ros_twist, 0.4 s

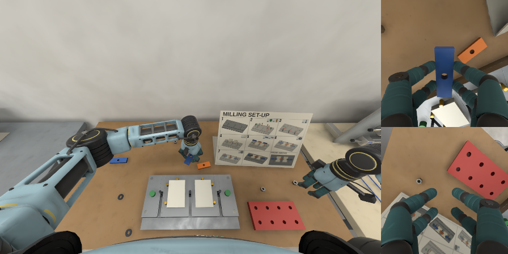R 272 -450 158, 0 0 -100, -57 82 0, 22, tips 19 -19 131, 19 19 131, -19 19 131, -19 -19 131. L 429 -4 93, 1 0 -100, -49 -87 0, 23, tips 19 19 131, 19 -20 131, -19 -20 131, -19 20 131. Base. Head 0 50. Camera 131 -2 668, 64 0 -76, 0 -100 0

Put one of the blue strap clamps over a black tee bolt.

right_twist: {linear: {x: 0.000, y: 0.000, z: 0.000}, angular: {x: 0.00, y: 0.00, z: 0.00}}
right_gripper: {position: 0.022}
right_thumb: {thumb_x: 0.000, thumb_y: 0.000, thumb_z: 0.000}
right_index: {index_x: 0.000, index_y: 0.000, index_z: 0.000}
right_middle: {middle_x: 0.000, middle_y: 0.000, middle_z: 0.000}
right_ring: {ring_x: 0.000, ring_y: 0.000, ring_z: 0.000}
left_twist: {linear: {x: -0.174, y: -0.137, z: 0.024}, angular: {x: 0.01, y: 0.00, z: -1.14}}
left_gripper: {position: 0.008}
left_thumb: {thumb_x: 0.000, thumb_y: 0.000, thumb_z: 0.000}
left_index: {index_x: 0.000, index_y: 0.000, index_z: 0.000}
left_middle: {middle_x: 0.000, middle_y: 0.000, middle_z: 0.000}
left_ring: {ring_x: 0.000, ring_y: 0.000, ring_z: 0.000}
cmd_vel: {linear: {x: 0.000, y: 0.000}, angular: {z: 0.000}}
head: {pan: 0.00, tilt: 0.00}
